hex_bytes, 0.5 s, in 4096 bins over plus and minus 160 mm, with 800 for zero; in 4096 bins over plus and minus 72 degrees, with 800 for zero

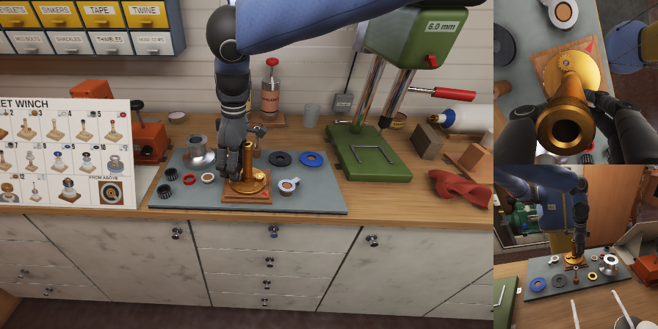R -33 420 488, -1 100 -2, -38 -2 -92, 14, tips 0 -19 176, 15 19 177, -15 17 178. Camera 499, 0 63 77, 100 0 0

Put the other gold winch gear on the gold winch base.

7FF7FD871800800800FFF80080080080080080080081380A
